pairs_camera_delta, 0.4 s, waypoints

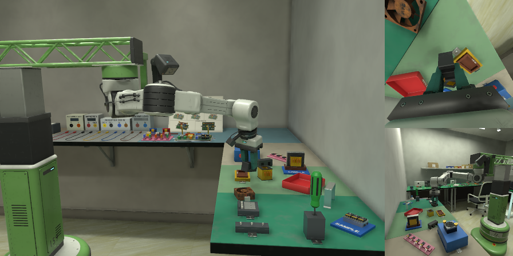R 223 140 1205, 13 91 40, -73 -18 66, 29. Base. Camera 1275, -2 -99 -16

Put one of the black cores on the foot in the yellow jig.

position x=-10 y=-5 z=+61 rotation rx=+5.7 ry=-23.0 rz=-10.1 grip=-10 | base forward=+0 left=+0 turn_left=+0.0
